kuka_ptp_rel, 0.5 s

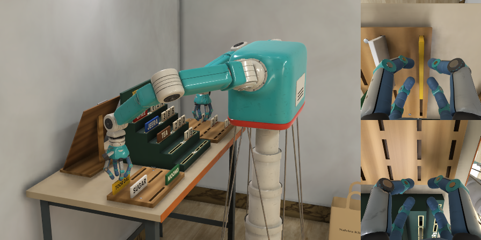R joints 63 60 -78 116 -106 75 114, 383 -245 891, 0 0 -100, -72 69 0, 33, tips 0 -23 122, 24 0 123, 0 23 123, -24 0 123. L joints 69 74 -99 83 -81 55 65, 454 484 858, -1 0 -100, 70 72 0, 34, tips 0 24 123, 23 0 123, 0 -24 123, -24 0 123. Torso joints 507. Base. Camera -454 2049 1618, 37 -88 -29, -92 -38 -1

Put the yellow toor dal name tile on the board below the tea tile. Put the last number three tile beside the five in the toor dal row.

R: PTP_REL {A1 -7.29, A2 13.49, A3 0.75, A4 -4.70, A5 2.58, A6 -8.45, A7 -18.33}
R: GRIP(34.1)
L: PTP_REL {A1 -0.02, A2 -0.02, A3 0.01, A4 -0.06, A5 0.03, A6 0.00, A7 -0.05}
L: GRIP(33.7)
